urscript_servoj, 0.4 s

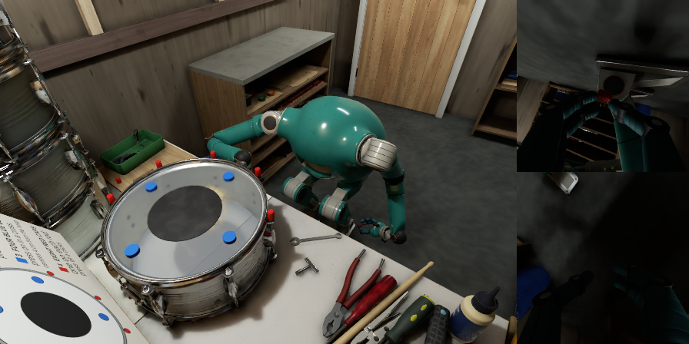R joints 76 72 -30 143 78 -106 38, 407 -207 436, -2 -1 -100, 72 69 -2, 26, tips 0 -22 146, 12 21 146, -12 21 147. L joints 0 1 25 79 -123 95 -58, -34 190 116, -28 -83 -49, 96 -20 -21, 13, tips 0 16 144, 12 -16 146, -12 -12 145. Torso joints 36. Base. Camera 1049 503 1378, -55 -54 -64, -65 75 -7
servoj([1.3280, 1.2485, -0.5237, 2.5023, 1.3557, -1.8455, 0.6550]) # right
rq_move(202) # right
set_thumb([0.000, -0.022, 0.146]) # right
set_index([0.012, 0.021, 0.146]) # right
set_middle([-0.012, 0.021, 0.147]) # right
servoj([-0.0034, 0.0160, 0.4369, 1.3729, -2.1546, 1.6617, -1.0186]) # left
rq_move(228) # left
set_thumb([0.000, 0.016, 0.144]) # left
set_index([0.012, -0.016, 0.146]) # left
set_middle([-0.012, -0.012, 0.145]) # left
set_torso([0.036])
set_base([0.000, 0.000, 0.0000])

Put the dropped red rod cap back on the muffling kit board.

rq_move(203) # right
set_middle([-0.012, 0.022, 0.147]) # right
servoj([-0.0214, 0.0253, 0.4403, 1.4130, -2.1381, 1.6871, -1.0004]) # left
rq_move(255) # left
set_thumb([0.000, 0.014, 0.144]) # left
set_index([0.012, -0.013, 0.145]) # left
set_middle([-0.012, -0.013, 0.145]) # left
